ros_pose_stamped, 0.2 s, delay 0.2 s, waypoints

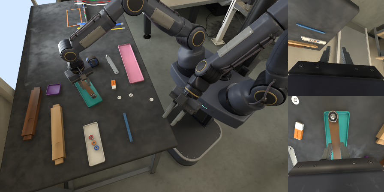R 582 -393 67, 0 0 -100, 100 2 0, 24. L 413 35 152, 72 3 -69, -3 100 0, 33. Base. Camera 663 187 714, -35 -44 -83, -78 62 0
right_pose: {position: {x: 0.5820, y: -0.3934, z: 0.0665}, orientation: {x: -0.699, y: -0.715, z: 0.000, w: 0.001}}
right_gripper: {position: 0.0242}
left_pose: {position: {x: 0.4128, y: 0.0355, z: 0.1519}, orientation: {x: -0.016, y: 0.920, z: 0.007, w: 0.391}}
left_gripper: {position: 0.0332}
base: {forward: 0.0000, left: 0.0000, turn_left: 0.000}

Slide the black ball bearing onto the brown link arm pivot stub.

right_pose: {position: {x: 0.5818, y: -0.4225, z: 0.0558}, orientation: {x: -0.730, y: -0.684, z: 0.000, w: 0.001}}
right_gripper: {position: 0.0001}
left_pose: {position: {x: 0.4128, y: 0.0354, z: 0.1519}, orientation: {x: -0.012, y: 0.919, z: 0.005, w: 0.393}}
base: {forward: 0.0005, left: -0.0002, turn_left: 0.000}
